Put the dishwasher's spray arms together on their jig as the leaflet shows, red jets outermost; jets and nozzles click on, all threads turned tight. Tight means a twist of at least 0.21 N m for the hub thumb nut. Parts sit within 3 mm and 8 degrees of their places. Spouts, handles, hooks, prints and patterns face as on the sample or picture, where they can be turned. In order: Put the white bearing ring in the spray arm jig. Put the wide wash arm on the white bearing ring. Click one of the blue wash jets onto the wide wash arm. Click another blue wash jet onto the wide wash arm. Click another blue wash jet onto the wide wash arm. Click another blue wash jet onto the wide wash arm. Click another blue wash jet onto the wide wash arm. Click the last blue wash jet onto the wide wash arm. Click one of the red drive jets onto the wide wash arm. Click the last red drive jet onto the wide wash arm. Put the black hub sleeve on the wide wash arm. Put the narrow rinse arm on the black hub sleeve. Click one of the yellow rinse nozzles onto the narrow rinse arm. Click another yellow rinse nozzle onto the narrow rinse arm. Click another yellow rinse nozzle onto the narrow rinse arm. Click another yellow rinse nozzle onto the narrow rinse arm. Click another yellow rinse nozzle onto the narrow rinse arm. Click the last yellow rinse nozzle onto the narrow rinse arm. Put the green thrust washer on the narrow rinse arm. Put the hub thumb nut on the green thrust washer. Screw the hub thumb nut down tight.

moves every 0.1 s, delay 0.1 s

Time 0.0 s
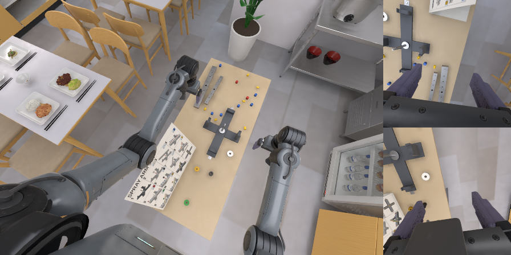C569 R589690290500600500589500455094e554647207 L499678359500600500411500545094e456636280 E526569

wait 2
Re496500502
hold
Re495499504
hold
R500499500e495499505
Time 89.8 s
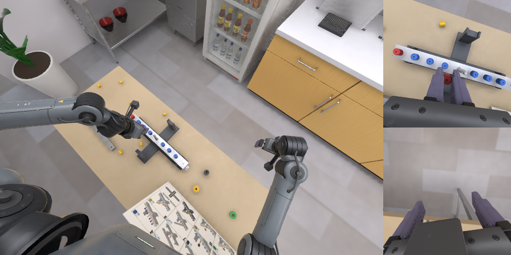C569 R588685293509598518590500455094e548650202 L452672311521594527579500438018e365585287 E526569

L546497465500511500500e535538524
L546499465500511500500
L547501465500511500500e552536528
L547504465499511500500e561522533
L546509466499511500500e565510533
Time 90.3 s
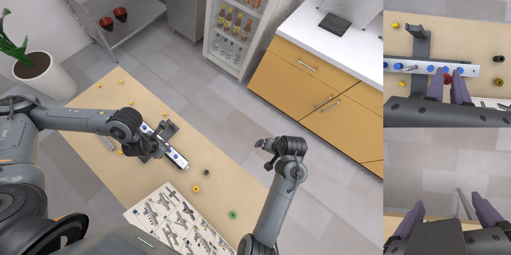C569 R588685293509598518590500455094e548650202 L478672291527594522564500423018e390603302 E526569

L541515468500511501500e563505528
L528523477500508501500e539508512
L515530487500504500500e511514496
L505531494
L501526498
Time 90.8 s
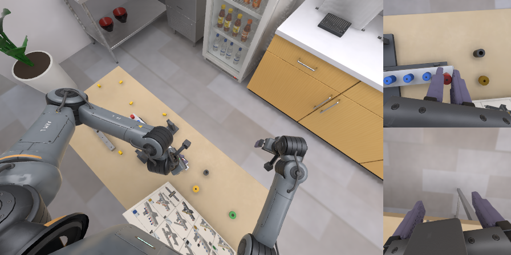C569 R588686293509598518590500456094e548650202 L491685280528594519554501416018e407610307 E526569

L500515501
L499504501
hold
hold
L500500500
hold
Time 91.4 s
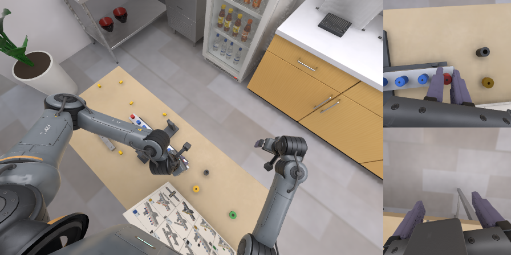C569 R588686293509598519590500456094e548650202 L491689280529594519554500416018e405611305 E526569

L500501500
L500504500
L500506500
L500506500
L500507499
L500509499
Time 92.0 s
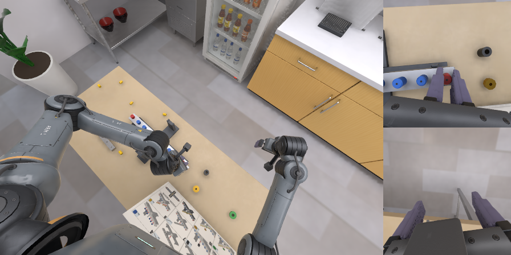C569 R588686293509598519590500456094e548650202 L491692280529594519554500416018e404612305 E526569

L499512499
L498512499
L498512498
L498513498
hold
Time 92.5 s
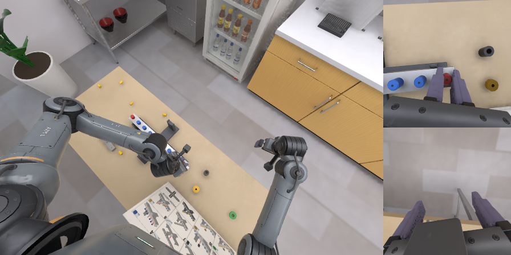C569 R588686294509598519590500456094e548650202 L491694280530593519554500416018e403612303 E526569

hold
hold
L499506499
L499501500499500502513
L500500500499500501500
L500500501
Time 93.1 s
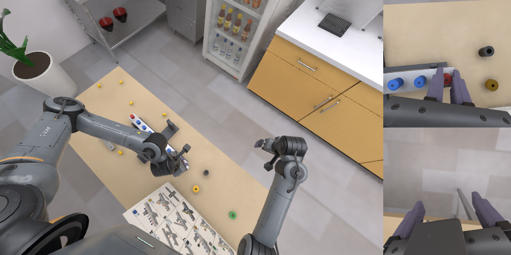C569 R588686293509598518590500455094e548650202 L491694280529594519554500416018e403612304 E526569

hold
hold
hold
L500498500
L501489499
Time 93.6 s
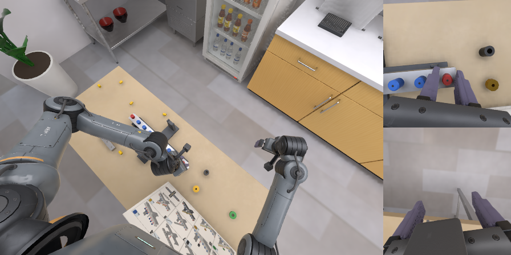C569 R588685293509598519590500456094e548650202 L491694280529594518554500416031e403612304 E526569

L503479499500501500511
L513479496500507501500
L524484491499513502500
L535493486498518503500
L542502483499522504500
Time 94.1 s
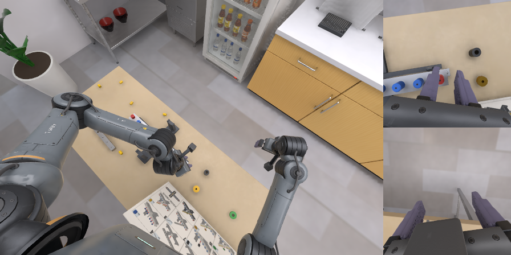C569 R588686293509598518590500455094e548650202 L499685277529595513542500409042e417612308 E526569

L543510483499522504500
L540514484499521504500
L529517488499516503500
L517517493500509501500
L506511497500504500500
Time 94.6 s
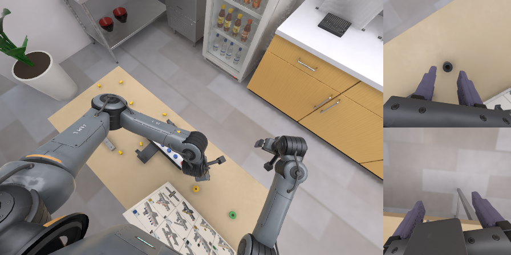C569 R588685293509598518590500455094e548650202 L518692269526597502507500400042e438616307 E526569

L501504499
hold
hold
hold
L500509501
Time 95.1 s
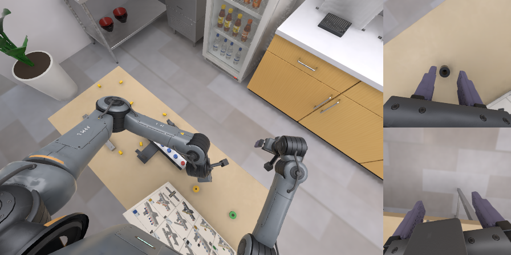C569 R588686293509598518590500456094e548650202 L519694269526597501505500400042e438616306 E526569

L500518502
L499521502
L499521502
L500520501
L500517500500500500460
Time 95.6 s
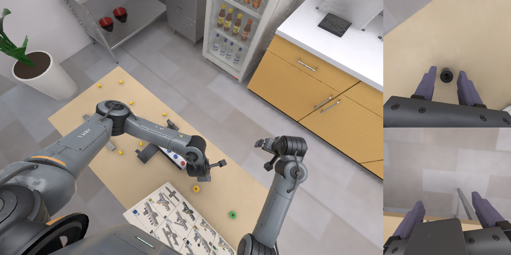C569 R588686293509598518590500456094e548650202 L519705270526597501505500400042e436620304 E526569

L500510500500500500460
L500503500500500500460
hold
hold
L500499500500500500472
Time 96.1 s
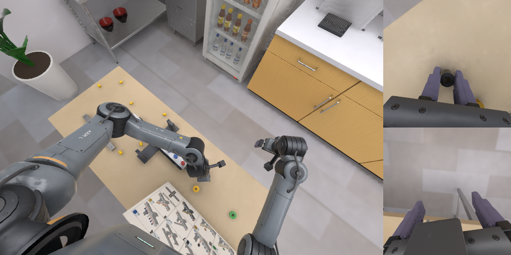C569 R588686293509598519590500456094e548650202 L519707270526597501505500400025e436621303 E526569

L500497500
L500487500
L500477500
L500472501
L498472502
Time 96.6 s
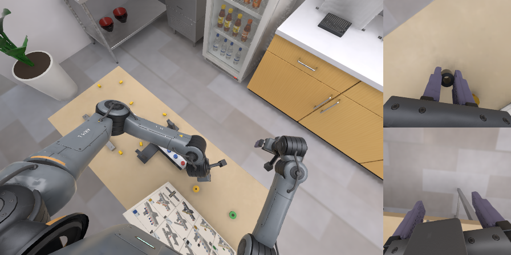C569 R588686293509598519590500456094e548650202 L519698270526597501505500400025e437618305 E526569

L489476507500503500500
L477481514500506500500
L465481522500508500500
L457479527500510500500
L455479529500511500500
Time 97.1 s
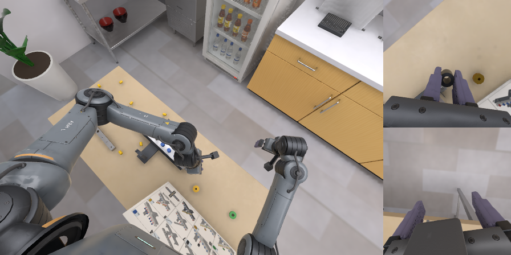C569 R588686293509598519590500456094e548650202 L505686279526597499493500400025e420608311 E526569

L454479529500512500500
L454480528499512501500
L454481529499511501500
L454482530500511500500
L454484530500511500500
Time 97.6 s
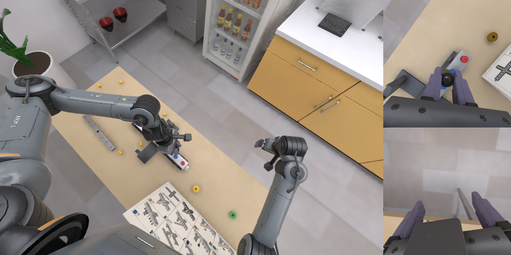C569 R588686293509598519590500456094e548650202 L479675295525597493472500404025e390592307 E526569

L453486529500511500500
L455488528500511500500
L464494523500509500500
L475501516500506500500
L488503508500503500500
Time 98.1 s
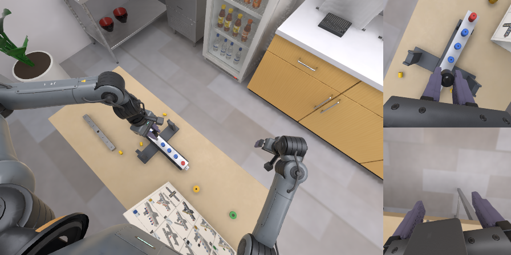C569 R588686293509598519590500456094e548650202 L458670309524596488455500411025e374582298 E526569

L496502502
hold
hold
hold
L501510500500500501500
L500519500
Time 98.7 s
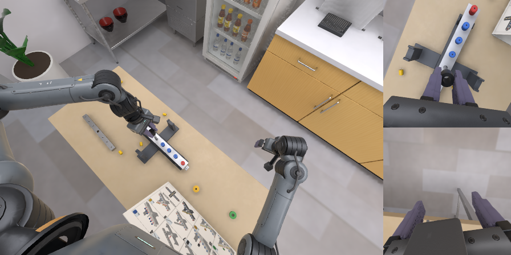C569 R588686293509598518590500456094e548650202 L457671309523597488454500411025e374583298 E526569

L500521500e504504503
L500519500
L500520501
L500522500
L500523499
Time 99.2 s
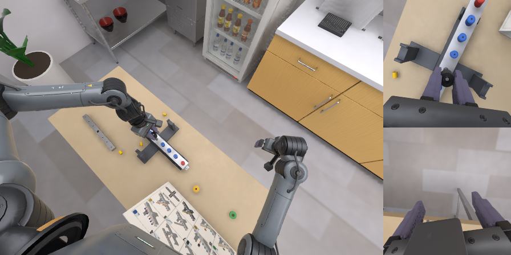C569 R588685293509598518590500456094e548650202 L457683310523597488454500411025e377586300 E526569

L500522500
L500517500
L500510500
L500505500
L500501500
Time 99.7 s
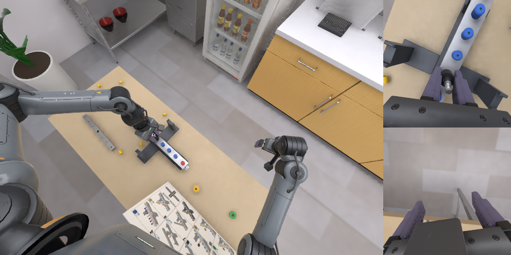C569 R588685293509598518590500455094e548650202 L457692309523597488454500411025e378590300 E526569

hold
hold
L500500500500500500514
hold
hold
hold
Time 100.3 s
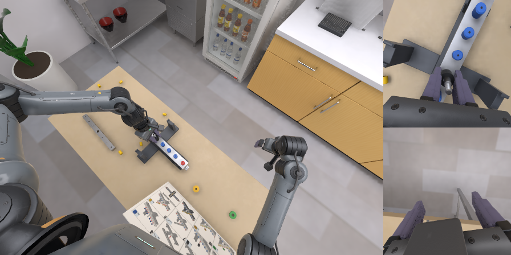C569 R588685293509598518590500456094e548650202 L457692309523597488454500411038e378590300 E526569

hold
hold
L500495500
L500485500
L495483502500496500504
L488489503500488500500
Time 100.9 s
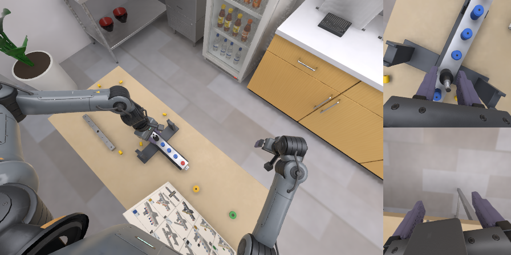C569 R588685293509598519590500456094e548650202 L457688310523597489455500411039e376587299 E526569

L479495504500479501500
L471497506500472501500
L467498508501468501500
L466499508500466501500
L466500508500466501500
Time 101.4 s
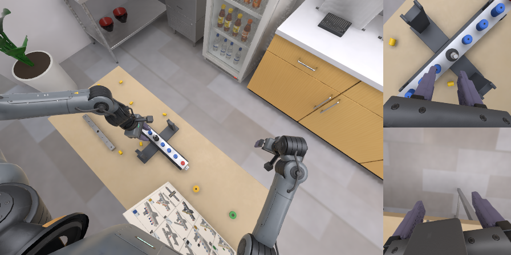C569 R588685293509598519590500456094e548650202 L443685313524597500502500400043e364580288 E526569

L465501507500467501500
L465501507500467501500
L465501507500466501500
L464501507500466501500
L464502507499467501500
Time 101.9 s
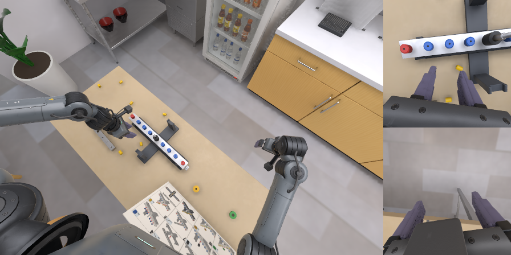C569 R588685293509598519590500456094e548650202 L423686317517598514562500422043e357572279 E526569

L464502507499467501500
L465503507500466500500
L465503506500466500500
L464504505499467501500
L464504506499467501500
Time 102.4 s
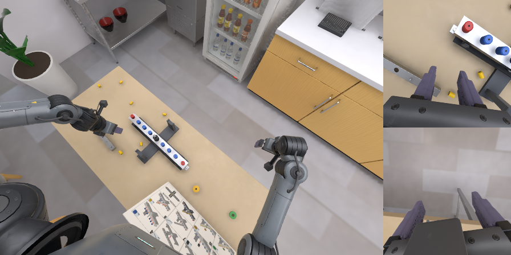C569 R588685293509598518590500456094e548650202 L403687321505598520597500475043e355568274 E526569

L465505506499466500500
L465506505499466500500
L464508504499467500500
L464510504499467500500
L466513505499467499500
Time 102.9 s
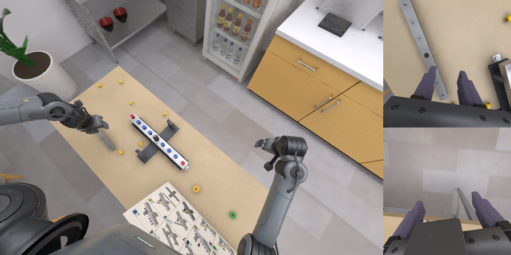C569 R588685293509598519590500456094e548650202 L383691324493598517592500538043e355567274 E526569

L472515504499472499500
L480518503500480500500
L488515502500488501500
L496507500
L499501500
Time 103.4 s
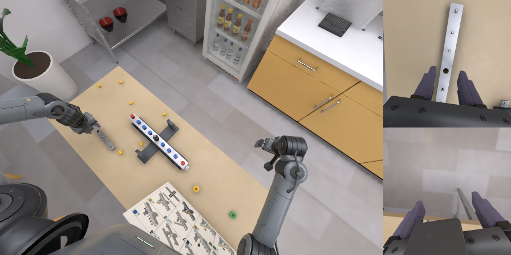C569 R588685293509598518590500455094e548650202 L372699326488598512570500571043e356572277 E526569

hold
hold
hold
L502510499
L503521498
L503524498
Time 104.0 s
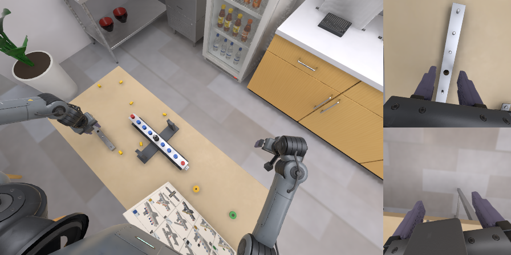C569 R588686293509598519590500456094e548650202 L372702325487598512571500571043e357574279 E526569

L501520499500500500460
L500512500500500499460
L499504500500500500460
hold
L501500500500500500467
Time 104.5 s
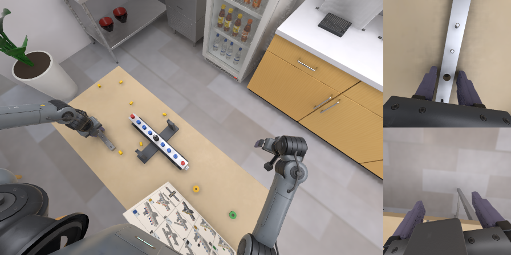C569 R588685293509598518590500456094e548650202 L372709325487598512570500571027e359578281 E526569

L501500500
L502498500500501500500
L509490499500505500500
L518481498500509500500
L530474496500516500500
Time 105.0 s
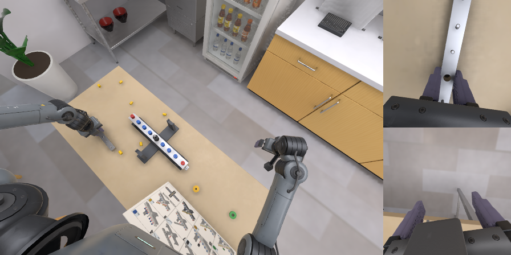C569 R588685293509598518590500455094e548650202 L375706325488598513574500567026e358576280 E526569

L541472494500521499500
L545474493500523500500
L546476492500525500500
L547477493500525500500
L547478493499524500500
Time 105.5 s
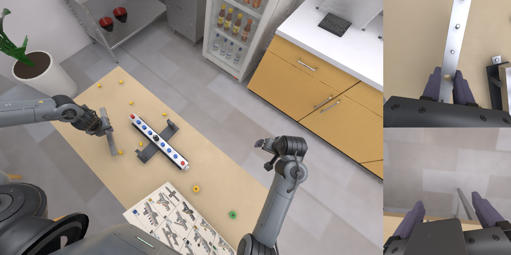C569 R588685293509598518590500456094e548650202 L398692321494598517595500531026e357572278 E526569

L548479492499525500500
L548479492500525499500
L548480492500525499500
L548481492500525500500
L549482492500525500500
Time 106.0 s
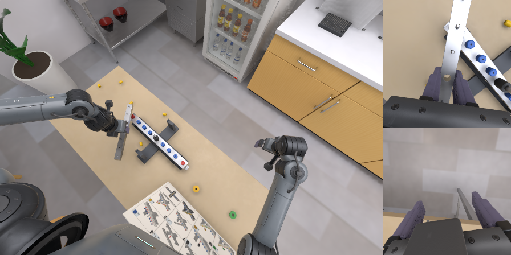C569 R588686293509598518590500455094e548650202 L425681316503598517598500483026e361577285 E526569

L549483492500525500500e521515524
L549485492500525500500e525515527
L547487492500524500500
L537494493499519500500
L526500495500513500500
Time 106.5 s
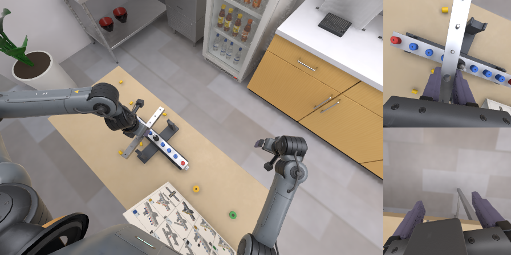C569 R588685293509598518590500455094e548650202 L451672311510598514580500440026e375585298 E526569

L513501498500507500500
hold
L499500500
hold
hold
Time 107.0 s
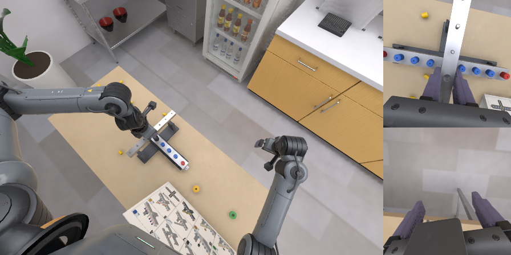C569 R588685293509598519590500456094e548650203 L456673310511599513574500433026e377587300 E526569

hold
hold
L500508500
L500516500
L501518500
L500516500
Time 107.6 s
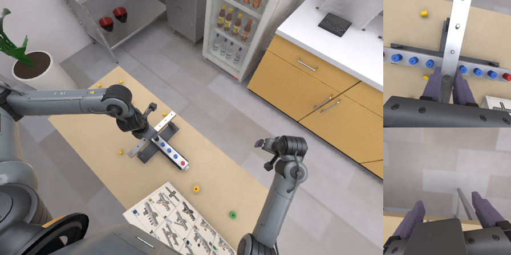C569 R588685293509598518590500455094e548650202 L456678310511599512574500433026e378589299 E526569

L500513500
L500510500
L500507500
L500507500
L500507500
